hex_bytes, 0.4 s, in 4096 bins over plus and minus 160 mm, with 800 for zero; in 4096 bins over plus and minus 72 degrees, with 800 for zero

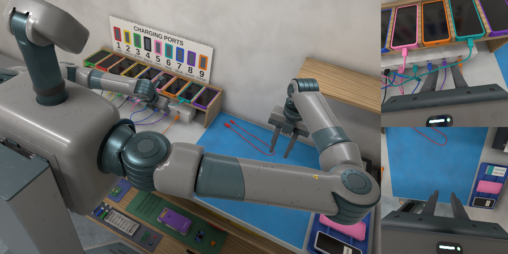R 357 742 693, 0 100 0, 88 0 -48, 40. L -70 923 1100, 27 82 50, 88 0 -47, 40. Base. Camera 1839, 4 68 73, 100 -6 0

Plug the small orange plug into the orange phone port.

800800800800800800B057E985741E7F67D580CB08800800800
